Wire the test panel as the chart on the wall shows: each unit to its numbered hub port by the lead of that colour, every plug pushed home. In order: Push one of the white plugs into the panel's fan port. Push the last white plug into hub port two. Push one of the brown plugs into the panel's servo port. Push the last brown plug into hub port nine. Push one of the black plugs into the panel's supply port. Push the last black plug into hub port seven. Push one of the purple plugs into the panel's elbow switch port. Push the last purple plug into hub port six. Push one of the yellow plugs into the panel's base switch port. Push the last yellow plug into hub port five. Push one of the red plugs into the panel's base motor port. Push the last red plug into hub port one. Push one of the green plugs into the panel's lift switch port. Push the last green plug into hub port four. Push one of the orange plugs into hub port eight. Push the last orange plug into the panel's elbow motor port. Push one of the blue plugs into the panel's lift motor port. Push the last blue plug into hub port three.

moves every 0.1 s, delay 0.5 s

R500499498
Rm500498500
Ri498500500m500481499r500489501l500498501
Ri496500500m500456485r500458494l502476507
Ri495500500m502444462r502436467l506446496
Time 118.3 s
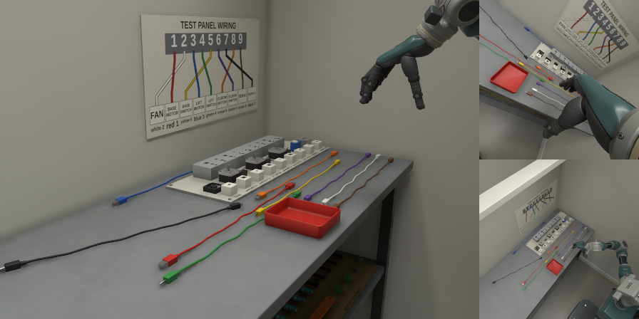C516 R579540489499600500420500560096t515488623i521606624m504606625r487607622l472604602e666529505

Ri496500500m502457456r503447447l507438468
Rm502480467r502475452l504460454
hold
Rm500498493l501500485
R500500499i500497501m500500495r500500498l501500494
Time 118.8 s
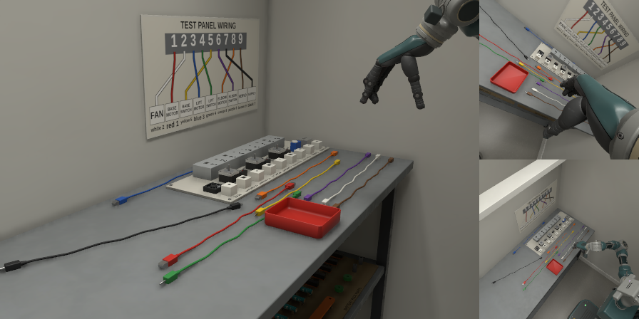C516 R579540489499600500420500560081t515488623i518606624m504563611r488565615l474579609e666529505

R498502500t500506501i500489501l501500496
R495505501t500511501i500484501
R495505500t500512501i500486500
Rt500513500i500488500
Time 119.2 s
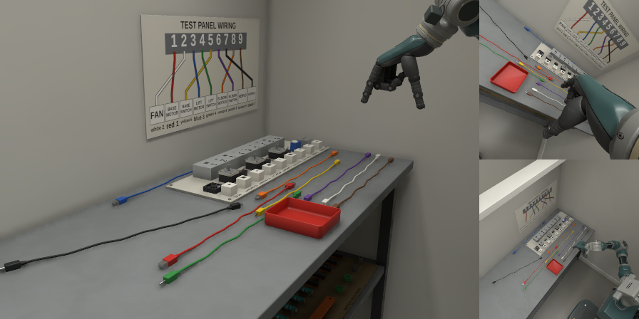C516 R579540489499600500420500560071t515488623i515605624m506543578r490540567l478539564e666529505

Rt500513500i500487500
Rt500513500i500487500
Rt500513500i500488500
Rt500511500i500488500
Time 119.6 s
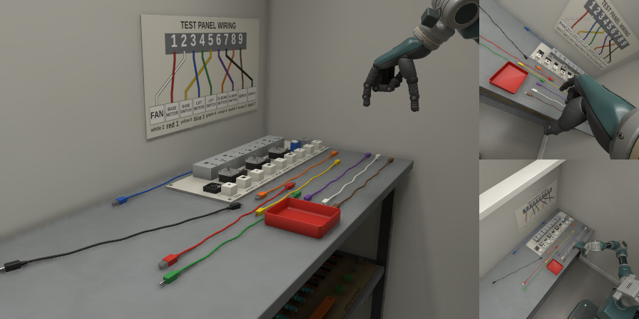C516 R577541490499600500420500560054t515498624i516590625m506543574r490540567l479539560e665530505

Rt500510500i500496500
R500499497t500509500i500496500
Rt500502500i499500500
Rt500501499i500493499r500500499l500500499
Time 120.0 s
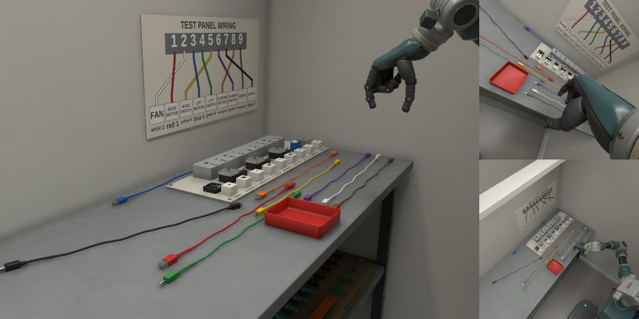C516 R577541490499600500420500560032t515513624i516575625m506543574r490540567l479539560e665530505

Rt500501500i500498500l501500500
Rt500504500i500498500
hold
R500499498t499500500
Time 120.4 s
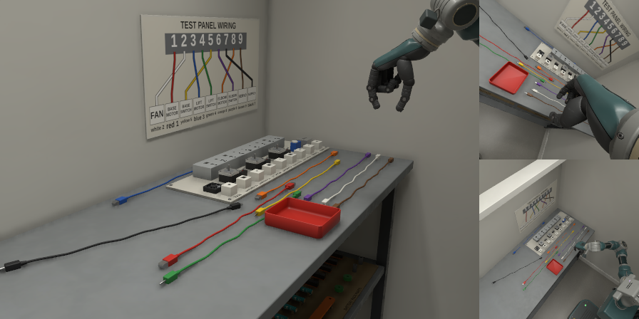C516 R577541490499600500420500560018t515523624i516569625m506543574r490540567l479539560e665530505

R500495498t500504499i500494499l500500499e502496500
R500489499t500501500i500499500l499500500e502490500
R500482499t500503500i500498500l499500500e502484500
R501477498t501507499i501494499m500500498r500501498l500500499e501479500
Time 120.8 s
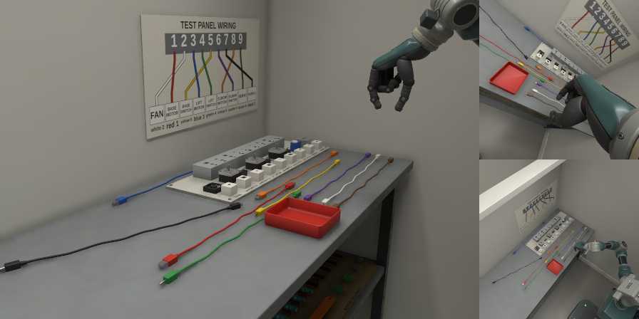C516 R577541490499600500420500560015t515525624i515567625m506543574r490540566l479539560e665530505

R500475498t500500501i499502500m500500501r500500501l501500500e500479500
R500476498m500500501r500500501e500479500
R500479498t499496501i499505501e502479500
R500480499e503481500
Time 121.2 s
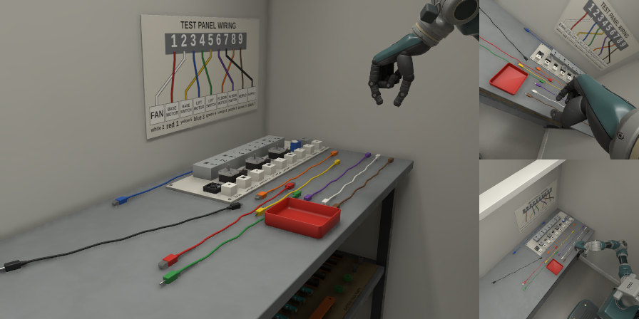C516 R577537490499600500420500560012t515527624i516565625m506543574r490540566l478539559e665526505

R500479499e502480500
R500479498e502480500
R500480498e503481500
R500480498e503480500
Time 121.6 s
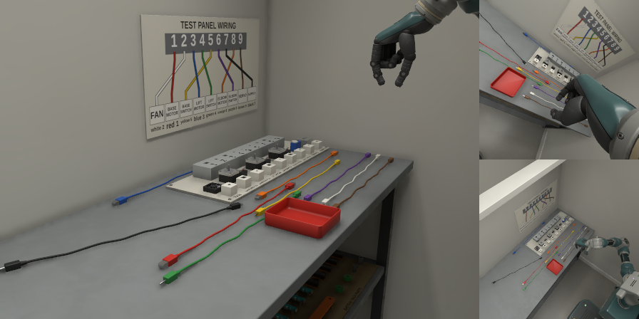C516 R577527490499600500420500560012t515528625i515566625m506543574r490540566l479539559e664516505

R501480498e503480500
R501484498e503483499
R500490499e504488499
hold
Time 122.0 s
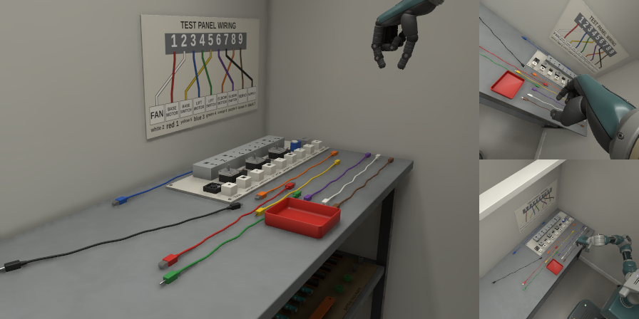C516 R577518490499600500420500560013t515527625i515566626m506543574r490540566l479539559e664508505

hold
hold
hold
hold
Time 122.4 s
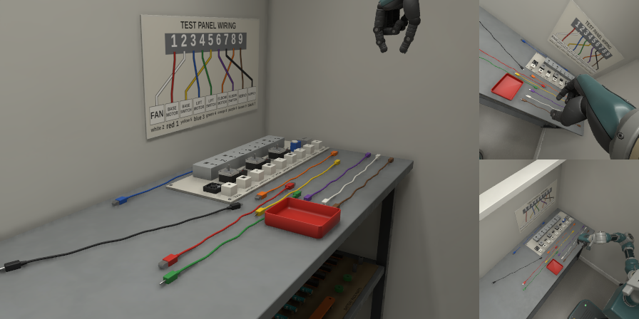C516 R577511490499600500420500560013t515527625i515566626m506543574r490540566l479539559e665500505

B502499500
B509497502
B518493504
R498501500 B528489506
B536485507
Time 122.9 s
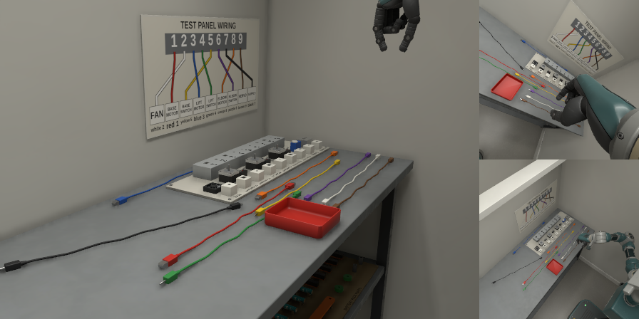C516 R577511490499600500420500560013t515527625i515566626m506543574r490540566l479539559e665500505

B542483508
B547481509
B550481509
B550481510
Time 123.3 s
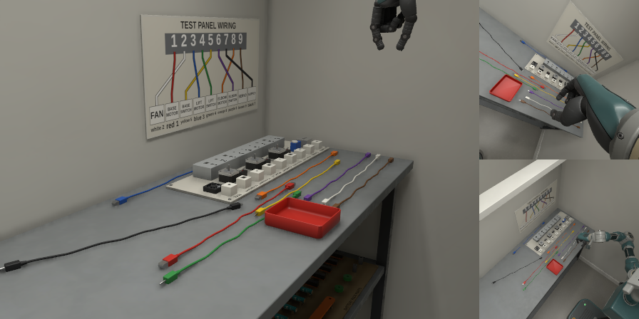C516 R574511493499600500420499559013t515527625i515566626m506543574r490540566l479539559e660500512

B548481510
B546482509
B541484508
B535486506
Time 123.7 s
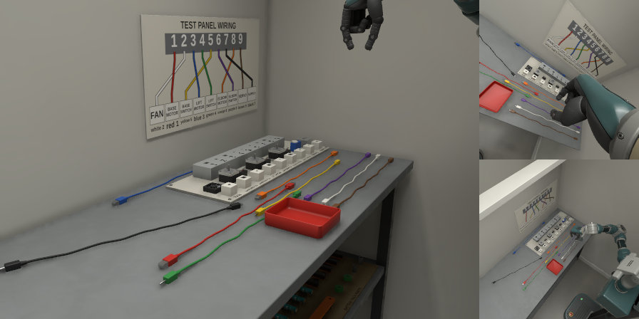C516 R560511510499600500418500557013t515527625i515566626m506543574r490540566l479539559e645500530

B527489505
B518493503
B508497502
hold
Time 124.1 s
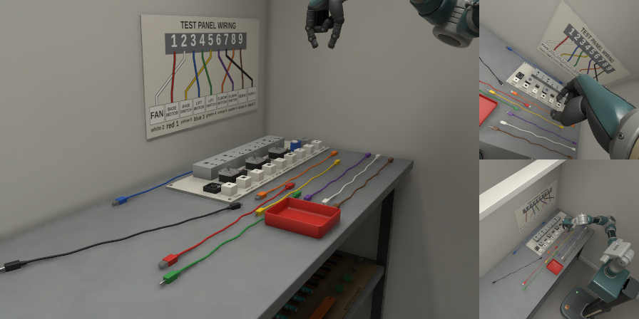C516 R544511526499600500416500555013t515527625i515566626m506543574r490540566l479539559e629500549

hold
hold
R499501501
hold
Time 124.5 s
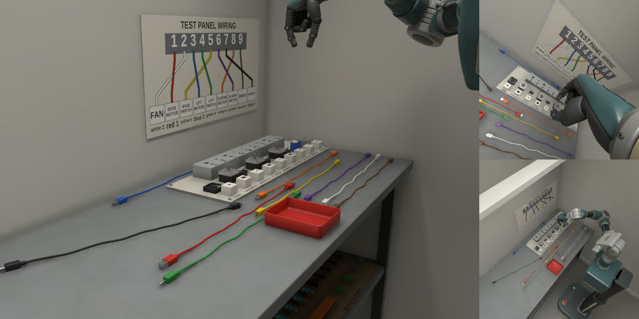C516 R536511534500600500416500554013t515527625i515566626m506543574r490540566l479539559e622500556

hold
hold
hold
R500500498
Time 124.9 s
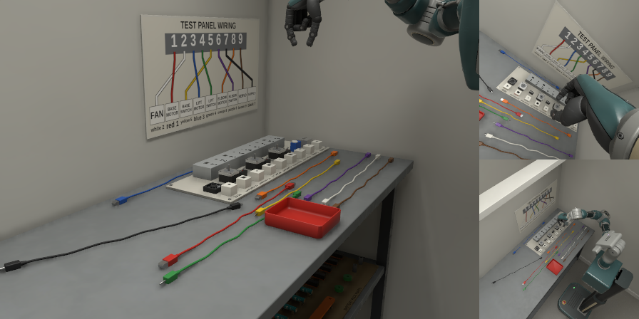C516 R536511533499600500416499554013t515527625i515566626m506543574r490540566l479539559e622500556

R498505494500500499500
R494516485500501498500
R489528474501501496500
R486538462501501495500
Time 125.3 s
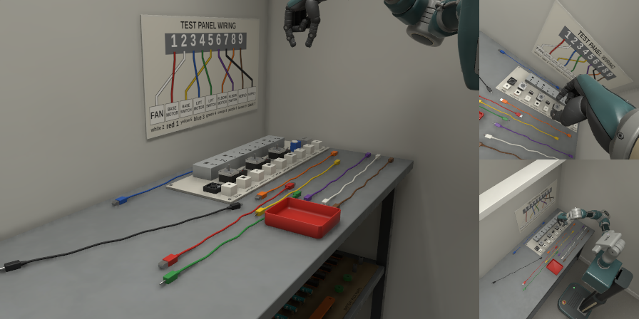C516 R536511534499600500416500554013t515527625i515566626m506543574r490540566l479539559e622500556

R486545451501501496500
R489548442502500497500
R494546436
R498540433501499501500
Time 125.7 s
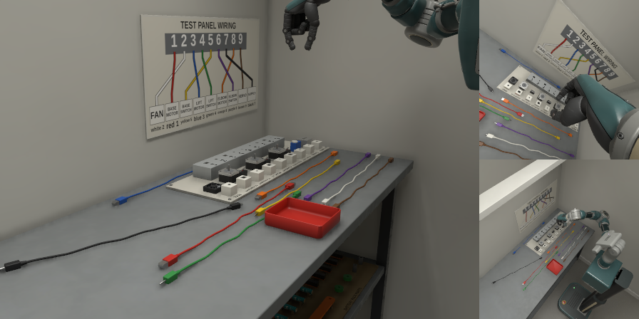C516 R534516530502600500416502555013t515527625i515566626m506543574r490540566l479539559e617503555

R502533434500499503500e464526475
R506525441499499504500e470521475
R507518451499499504500e477519479
R506511464498499504500e484514483
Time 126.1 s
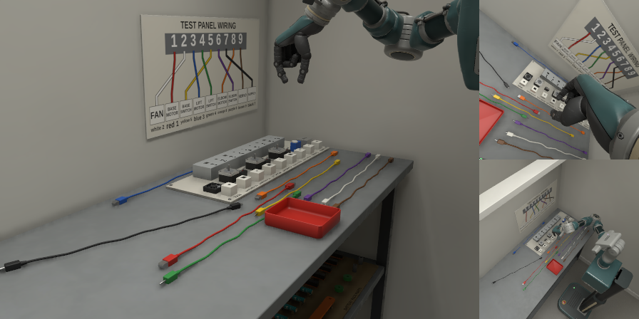C516 R529536508508600502417505555013t515527625i515566626m506543574r490540566l479539559e599515548

R504506479
R502502491
hold
hold
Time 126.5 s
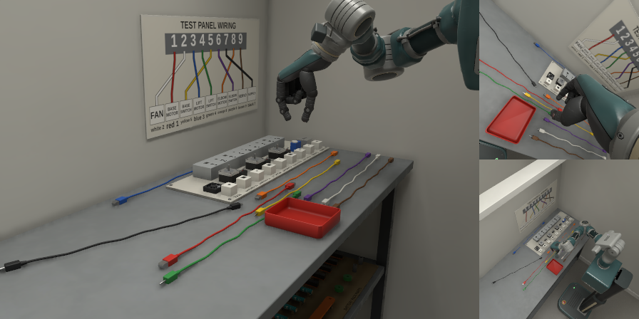C516 R530549482503600501416502554013t515527625i515566626m506543574r490540566l479539559e585525537

R502501501501494500500e506490510
R503503503501488500500e513481518
R505505505501483499500
R506508506502479499500
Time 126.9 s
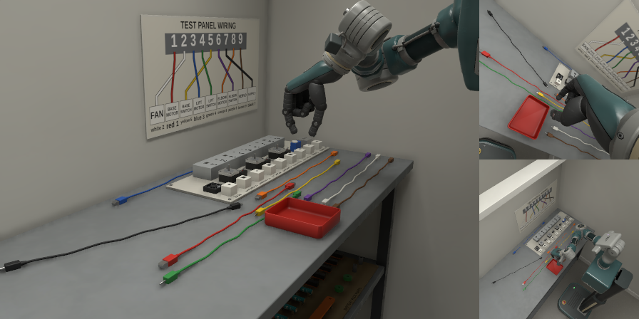C516 R531552474500600500416500554013t515527625i515566626m506543574r490540566l479539559e582528534

R507509506502475499500
R507510507502472500500
R508510508502470500500
R508510508503470500500
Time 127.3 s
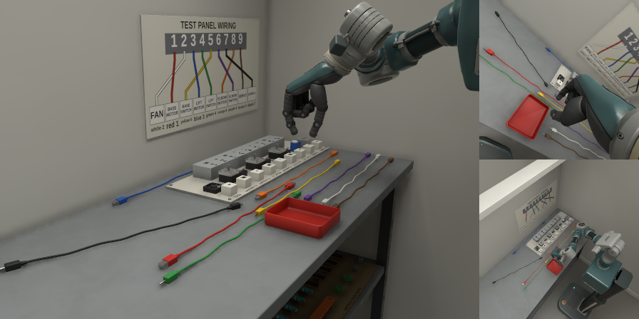C516 R532553476500600501410500543013t515527625i515566626m506543574r490540566l479539559e587522540

R508510508503470501500
R508510508502470501500
R508510509502471501500
R508510509502471501500
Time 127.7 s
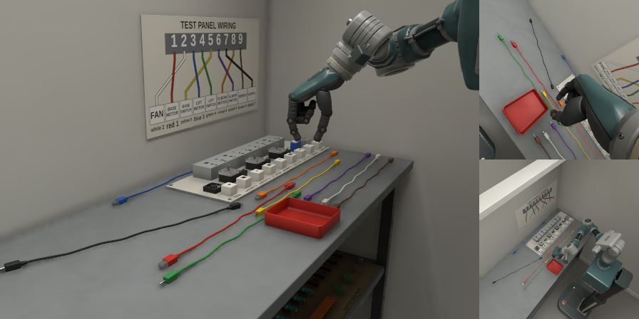C516 R535557479500600505400500505013t515527625i515566626m506543574r490540566l479539559e602518548

R508511508502470502500
R507510509501470502500
R508510509501471502500
R508510509502471503500
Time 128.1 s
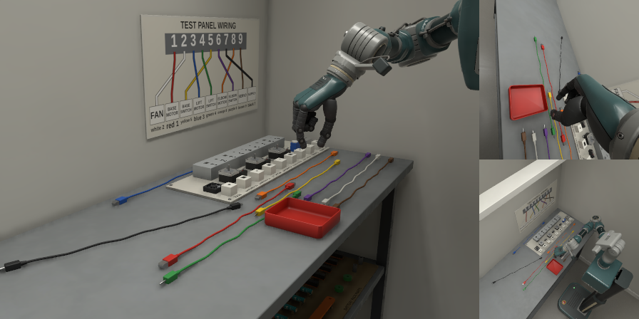C516 R538562484497600509408501461013t515527625i515566626m506543574r490540566l479539559e616512553

R508511509502470503500
R508511509501470502500
R508510509501470503500
R508510509501470503500
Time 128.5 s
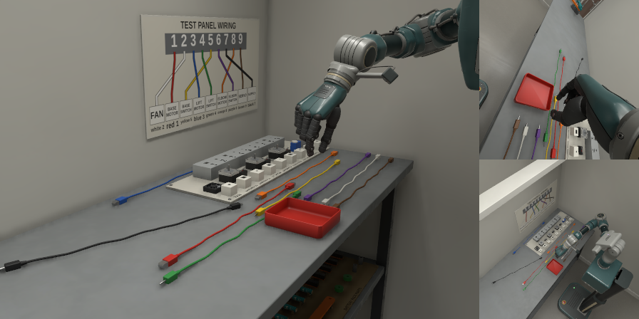C516 R541566488490599509434500425013t515527625i515566626m506543574r490540566l479539559e622506555

R509511509500470503500
R508511509500470503500
R507510509500470503500e489503499
R507510509500470502500
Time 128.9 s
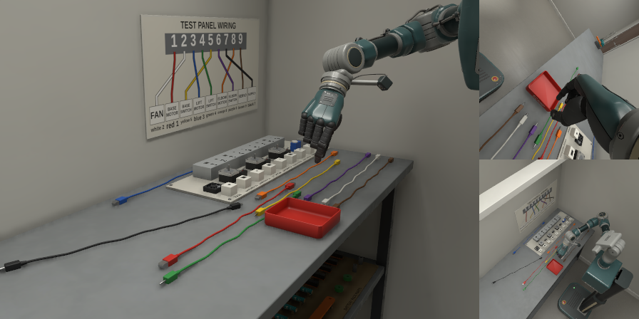C516 R544571492483598505473500404013t515527625i515566626m506543574r490540566l479539559e623505555

R507510509499470502500
R507511508499470502500
R505512506499470502500
R503513505499472502500
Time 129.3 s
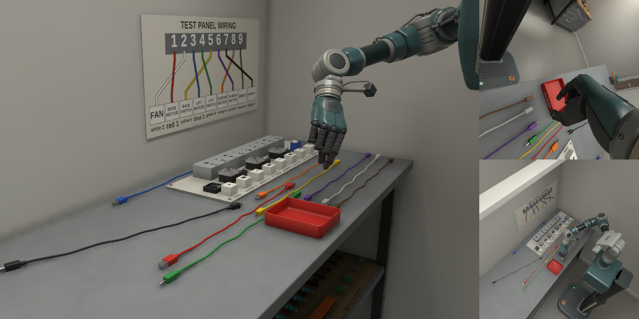C516 R547576497477597496518500402013t515527625i515566626m506543574r490540566l479539559e620507555

R501512503499476502500e481503496
R500510500499480501500
R500507499499485501500
R500505499499491500500
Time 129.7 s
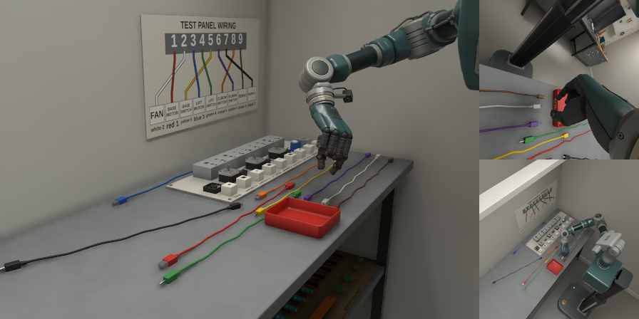C516 R550580501478596484559500419013t515527625i515566626m506543574r490540566l479539559e614510553

R501502499500496500500
hold
hold
hold
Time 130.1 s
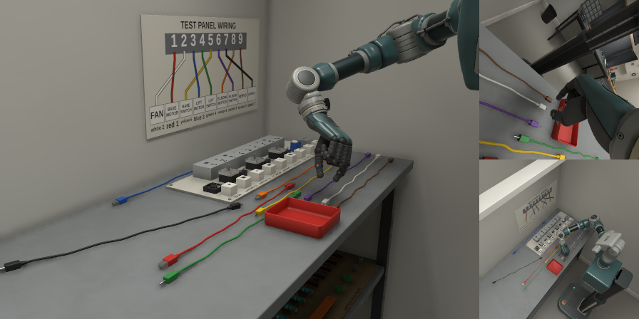C516 R551585502483595475583500444013t515527625i515566626m506543574r490540566l479539559e606512551

R500503500497500502500
R500508500493501505500
R501512501489502507500
R501515502486502509500
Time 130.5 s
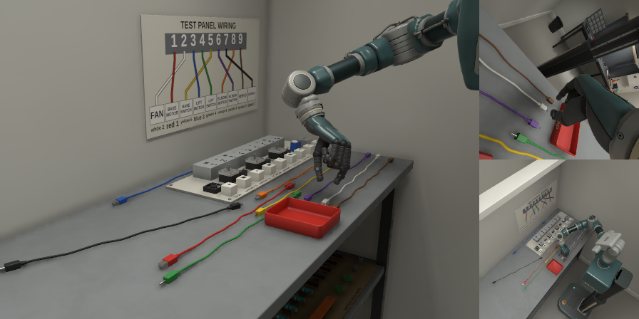C516 R551586502484595473586500449013t515527625i515566626m506543574r490540566l479539559e605513551

R501519502486502510500
R501520501487502509500
R501518500492501505500
R500514499497501502500
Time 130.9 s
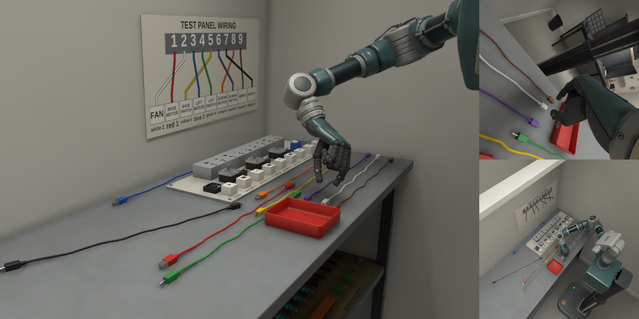C516 R551589502480592467586500448013t515527625i515566626m506543574r490540566l479539559e609515551

R500508498
hold
hold
hold
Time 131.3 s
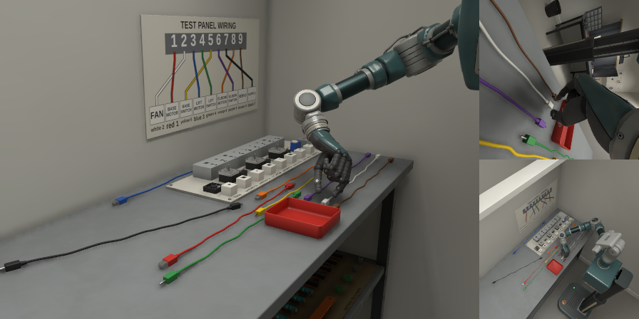C516 R551596502467580450584500446013t515527625i515566626m506543574r490540566l479539559e614521550

R500501499e497498501
R500502499
hold
R500501499t501500500
hold
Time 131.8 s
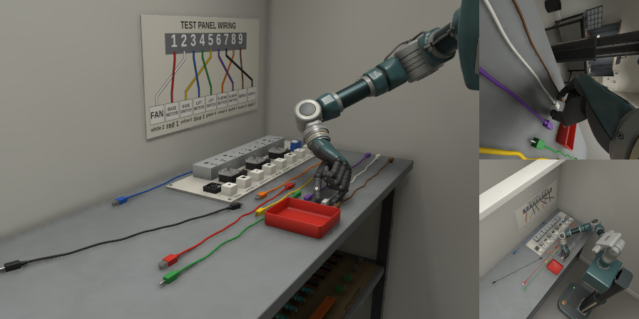C516 R550599502466579449584500445013t515527625i515566626m506543574r490540566l479539559e614523549

hold
R500500498t501506500i501494500
R500499496
hold
R500499498t500505500i500494500
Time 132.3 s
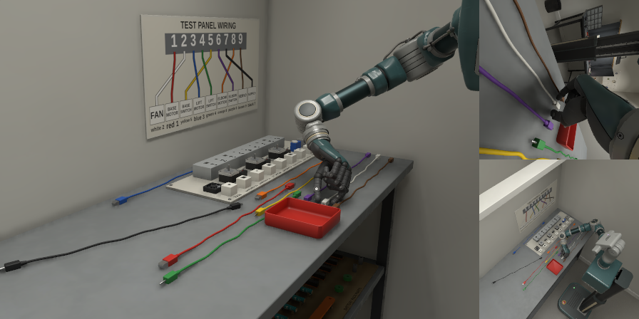C516 R550600502466579449584500445013t514527625i515566626m506543574r490540566l479539559e614522549

Rt500505500i500494500
Ri500494500
Rt500502499i501496499
R501499499t500507497i501492497m500500498r500500499l500500499
R501495499t501512496i502488495m500500497r500500497l500500497
